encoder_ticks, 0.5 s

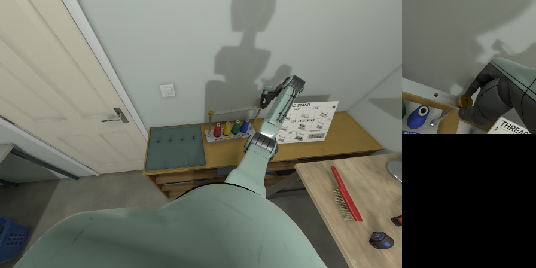R joints 11 56 56 20 -79 -29, 870 -64 283, 2 3 -100, 94 35 3, 13, tips 19 34 149, 21 79 150, 8 54 84, -13 51 74. Torso joints 744. Base. Head 24 54. Camera 97 30 865, 54 24 -81, 41 -91 0
2173,2686,2688,2276,1150,1718,13,19,34,149,21,79,150,8,54,84,-13,51,74,744,0,0,2048,2322,2659

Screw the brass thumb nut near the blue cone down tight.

2172,2686,2688,2275,1150,1719,14,5,36,149,36,79,150,8,54,83,-13,51,73,744,0,0,2048,2322,2659
